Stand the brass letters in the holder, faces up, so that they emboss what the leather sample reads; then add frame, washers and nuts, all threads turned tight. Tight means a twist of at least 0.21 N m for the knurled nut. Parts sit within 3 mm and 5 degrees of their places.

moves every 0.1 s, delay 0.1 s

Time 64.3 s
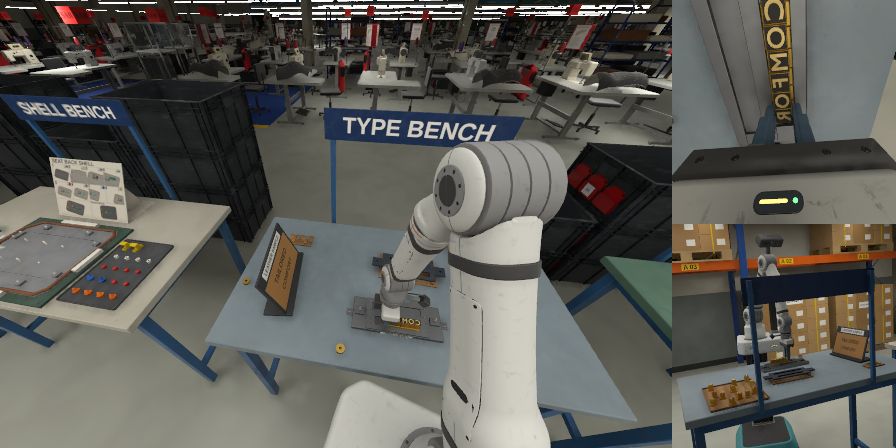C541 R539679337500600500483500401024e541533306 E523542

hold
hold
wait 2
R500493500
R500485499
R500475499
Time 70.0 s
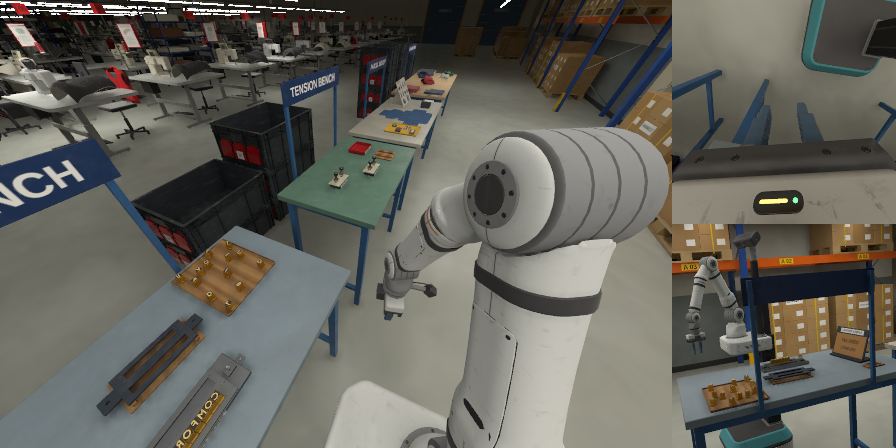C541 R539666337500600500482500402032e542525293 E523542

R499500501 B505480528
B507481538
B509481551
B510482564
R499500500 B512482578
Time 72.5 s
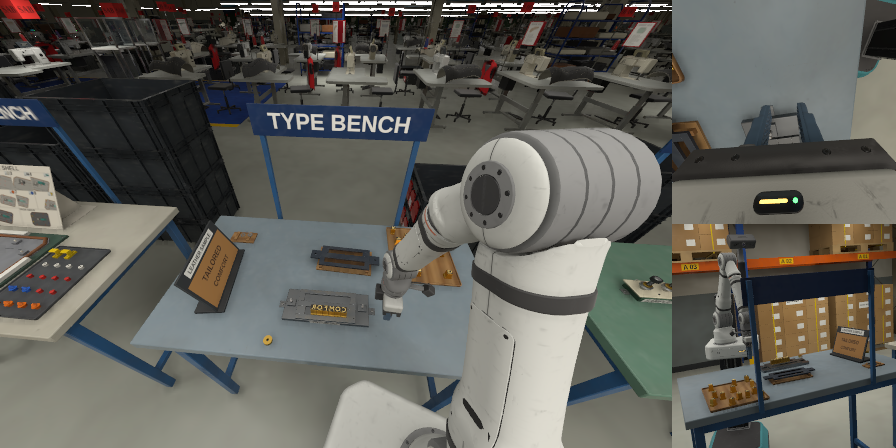C541 R538666337501600499484499401032e542525292 E523542

B516513553
B513510551
B513513549
B512516538
B508514531
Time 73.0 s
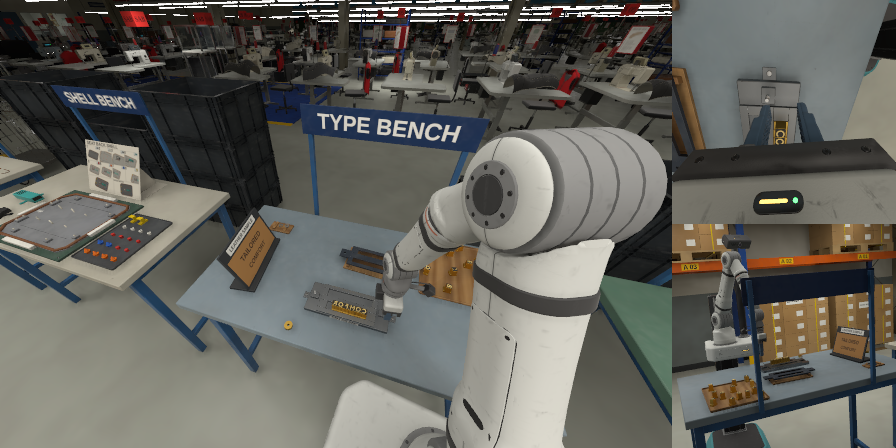C541 R538665338501600500483500401032e542525293 E523542

R502499498 B506514527
B504516520
B502516516
R500501501 B500516512
hold
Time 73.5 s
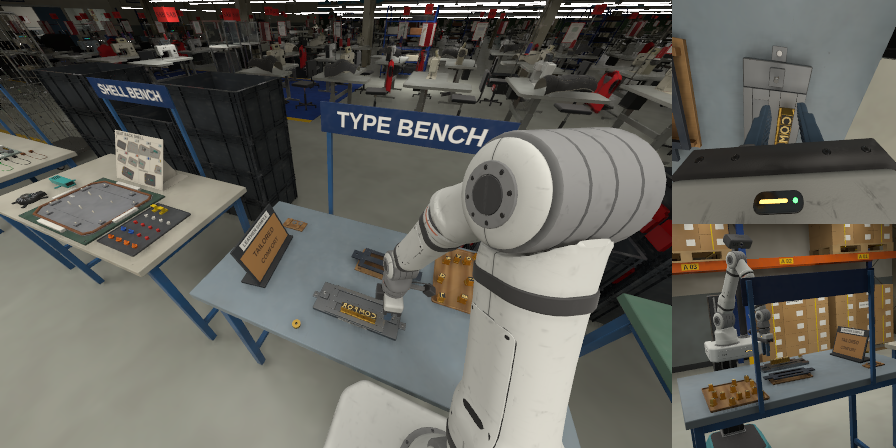C541 R538666337501600499483499401032e542525292 E523542

hold
hold
hold
hold
hold
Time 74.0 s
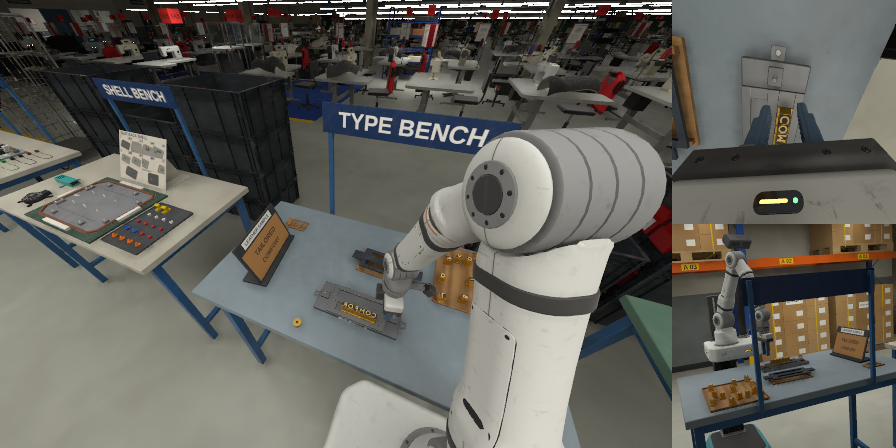C541 R538666337501600500483500401032e542525293 E523542

hold
hold
hold
R506500504500497500500 B500500500
R515500509500493500500
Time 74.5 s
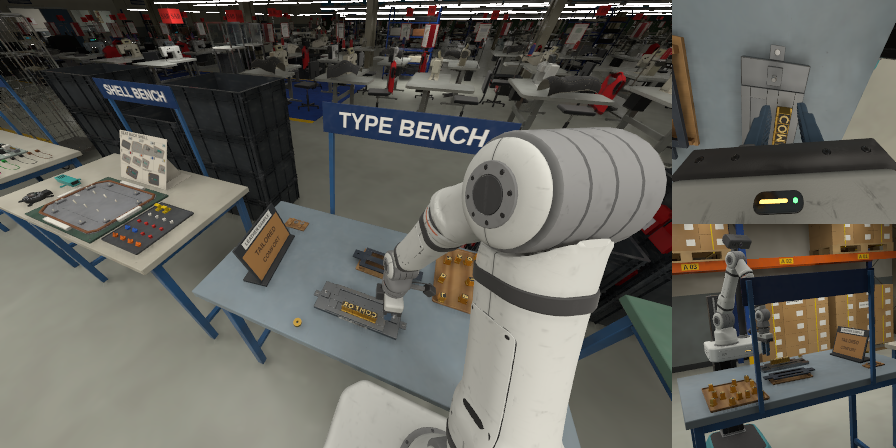C541 R539666338501600500485500401032e542525293 E523542

R528501517500487500500
R539501524500481500500
R548501530500477500500
R552502532500475500500
R553502533500474500500
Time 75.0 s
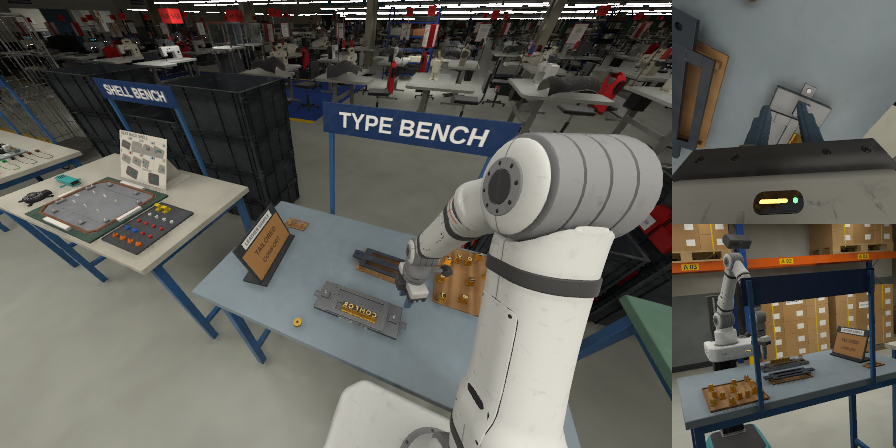C541 R557666349500600500514500401032e550528298 E523542

R553501533500474500500
R554501533500474500500
R554502533500474499500
R553502533501474499500
R553501534501475500500
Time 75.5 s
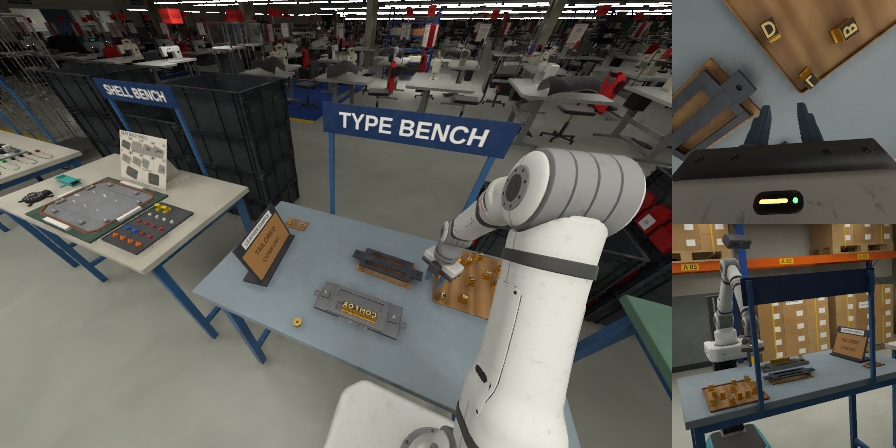C541 R586667366500600499558499418032e565536308 E523542

R554501533500475500500
R554502533500474499500
R553502533501474499500
R553501533501474500500
R553501533500474500500
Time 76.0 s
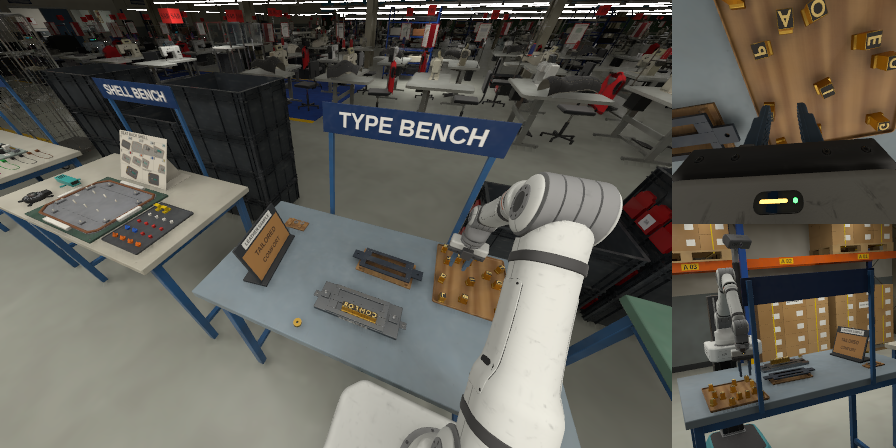C541 R617668384500600500590500457032e582553319 E523542

R553502534500474500500
R552502533501474499500
R551502532501475499500
R543506527501479499500
R533511521501484500500
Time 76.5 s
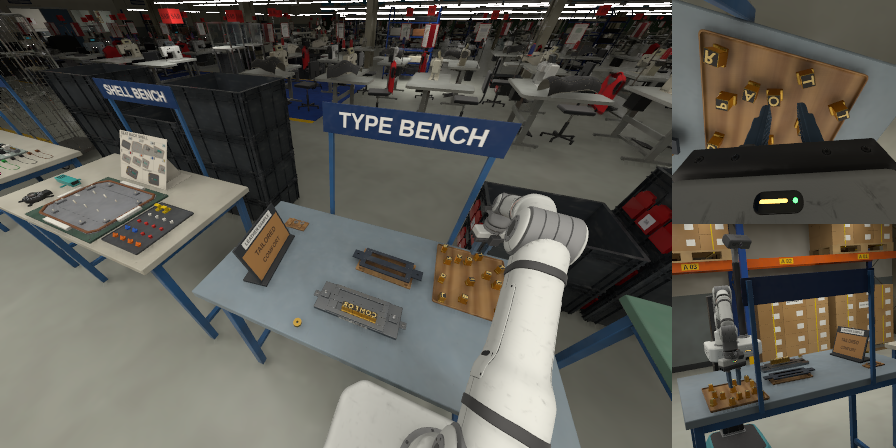C541 R642669399500600500600500497032e594573326 E523542

R519513513501491500500
R508513505
R501508501
R500502500500500499500
hold
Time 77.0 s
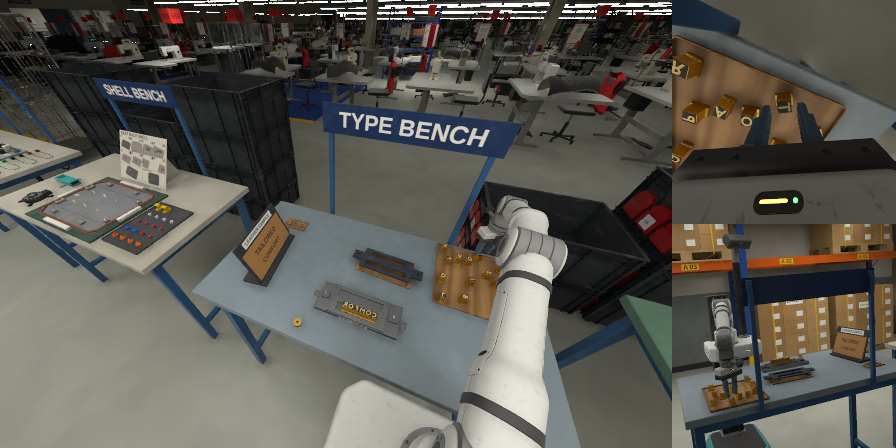C541 R649675403499600500600501509032e599589329 E523542

hold
R499505500500499500500
R500511501500498500500
R500514501
R500513501
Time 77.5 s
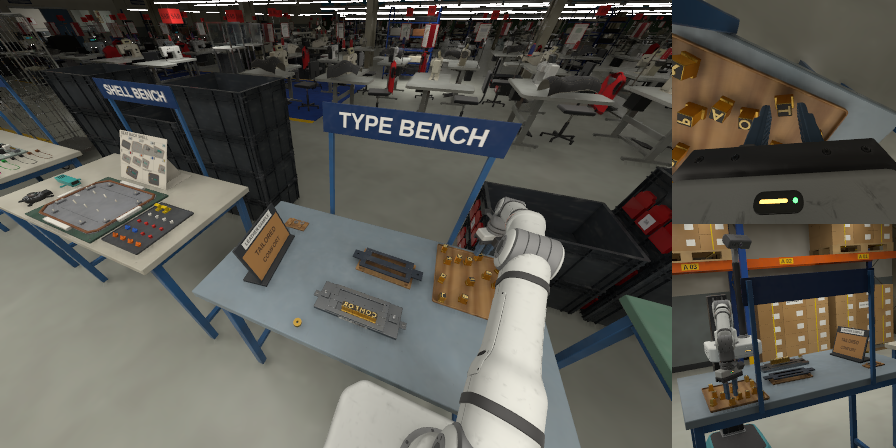C541 R649678404500600500599500511032e599591330 E523542

R500509500
R500505500
hold
hold
R500500499500500500468
hold
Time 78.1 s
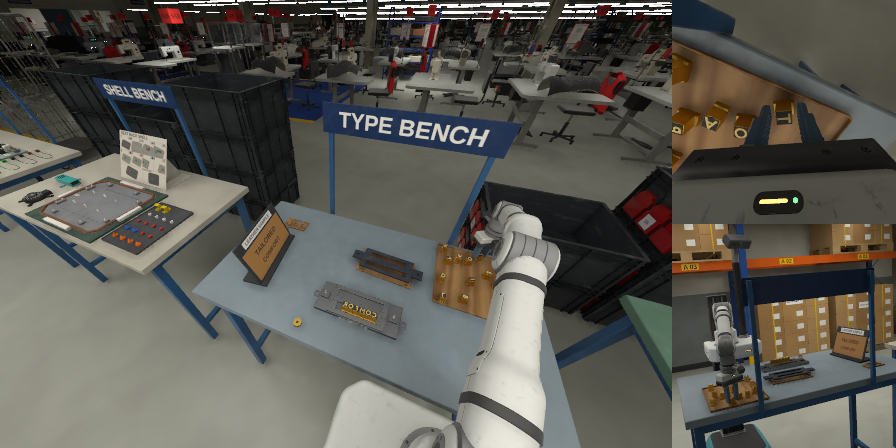C541 R649681404500600500599500511032e600593330 E523542

hold
hold
hold
hold
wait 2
R499491500
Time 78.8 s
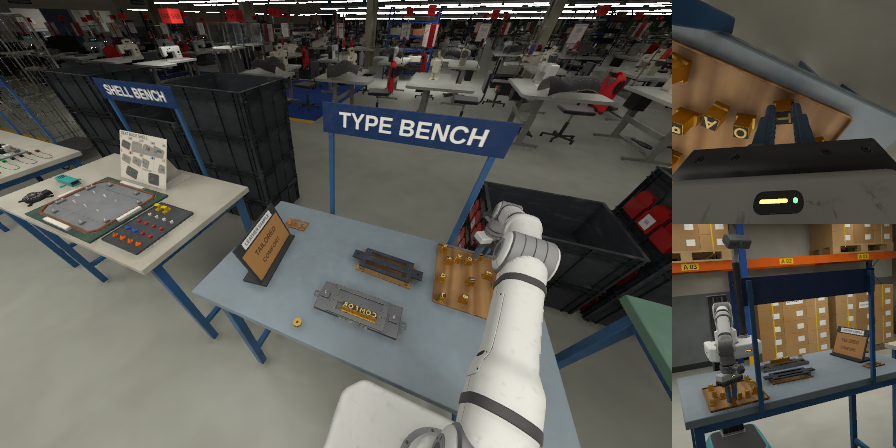C541 R649682404500600500599500511019e600593330 E523542

R499480500
R496464498500499500500
R488456495500498500500
R469466489500494500500
R450485482500490500500
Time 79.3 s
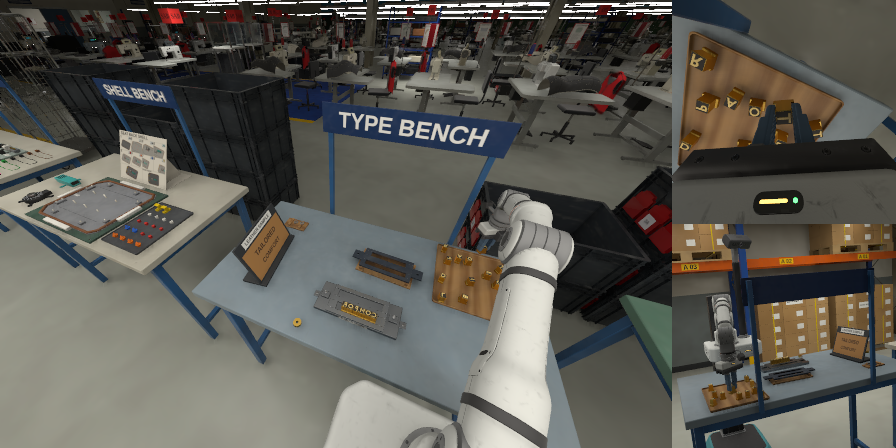C541 R645667403500600500599500513019e597583328 E523542

R439497478500487500500
R438499477500487500500
R439500476499488501500
R439500477499488501500
R439499478499487501500
